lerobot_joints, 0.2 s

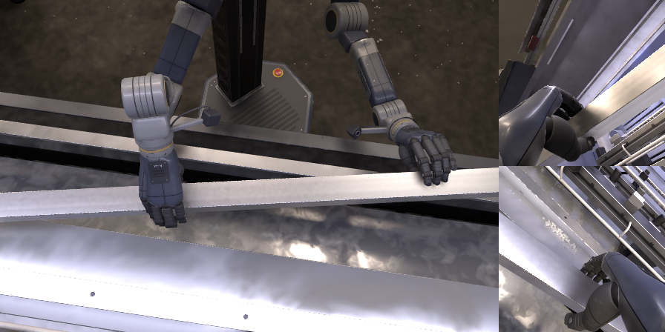R joints 63 66 -18 87 31 -110 5, 445 -551 1144, 2 4 -100, 84 -54 -1, 67, tips 15 6 125, 21 88 126, 4 88 125, -13 88 121, -27 90 109. L joints -35 50 19 42 -23 38 9, 711 -147 1162, 88 -47 2, 3 2 -100, 30, tips 15 -22 124, 20 -67 124, 4 -68 125, -13 -67 122, -28 -88 110. Torso joints 613. Camera 722 -597 1988, -28 22 -94, 60 80 1
{"right_j1.pos": 63.0, "right_j2.pos": 65.7, "right_j3.pos": -18.4, "right_j4.pos": 87.0, "right_j5.pos": 30.9, "right_j6.pos": -110.5, "right_j7.pos": 5.5, "right_grip.pos": 70, "right_thumb_x.pos": 14.7, "right_thumb_y.pos": 5.9, "right_thumb_z.pos": 124.6, "right_index_x.pos": 21.0, "right_index_y.pos": 88.1, "right_index_z.pos": 125.8, "right_middle_x.pos": 3.6, "right_middle_y.pos": 87.7, "right_middle_z.pos": 125.1, "right_ring_x.pos": -12.8, "right_ring_y.pos": 88.2, "right_ring_z.pos": 121.4, "right_little_x.pos": -27.1, "right_little_y.pos": 89.7, "right_little_z.pos": 109.0, "left_j1.pos": -35.0, "left_j2.pos": 50.4, "left_j3.pos": 19.1, "left_j4.pos": 41.5, "left_j5.pos": -23.5, "left_j6.pos": 38.4, "left_j7.pos": 9.1, "left_grip.pos": 31, "left_thumb_x.pos": 15.0, "left_thumb_y.pos": -22.1, "left_thumb_z.pos": 124.3, "left_index_x.pos": 20.3, "left_index_y.pos": -66.7, "left_index_z.pos": 124.5, "left_middle_x.pos": 3.6, "left_middle_y.pos": -67.6, "left_middle_z.pos": 124.7, "left_ring_x.pos": -12.8, "left_ring_y.pos": -67.4, "left_ring_z.pos": 122.1, "left_little_x.pos": -27.5, "left_little_y.pos": -87.5, "left_little_z.pos": 109.7, "t1.pos": 612.8}

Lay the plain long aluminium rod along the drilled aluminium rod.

{"right_j1.pos": 58.3, "right_j2.pos": 62.8, "right_j3.pos": -17.4, "right_j4.pos": 91.8, "right_j5.pos": 31.2, "right_j6.pos": -109.4, "right_j7.pos": 12.9, "right_grip.pos": 70, "right_thumb_x.pos": 14.9, "right_thumb_y.pos": 5.3, "right_thumb_z.pos": 124.3, "right_index_x.pos": 21.0, "right_index_y.pos": 88.1, "right_index_z.pos": 125.9, "right_middle_x.pos": 3.6, "right_middle_y.pos": 87.7, "right_middle_z.pos": 125.1, "right_ring_x.pos": -12.8, "right_ring_y.pos": 87.8, "right_ring_z.pos": 121.3, "right_little_x.pos": -27.2, "right_little_y.pos": 90.4, "right_little_z.pos": 108.5, "left_j1.pos": -35.2, "left_j2.pos": 50.3, "left_j3.pos": 19.2, "left_j4.pos": 42.1, "left_j5.pos": -23.3, "left_j6.pos": 38.3, "left_j7.pos": 9.1, "left_grip.pos": 16, "left_thumb_x.pos": 20.9, "left_thumb_y.pos": -65.9, "left_thumb_z.pos": 105.2, "left_index_x.pos": 20.1, "left_index_y.pos": -50.1, "left_index_z.pos": 118.7, "left_middle_x.pos": 4.0, "left_middle_y.pos": -62.6, "left_middle_z.pos": 123.2, "left_ring_x.pos": -12.3, "left_ring_y.pos": -62.2, "left_ring_z.pos": 121.1, "left_little_x.pos": -27.6, "left_little_y.pos": -88.6, "left_little_z.pos": 109.7, "t1.pos": 613.9}
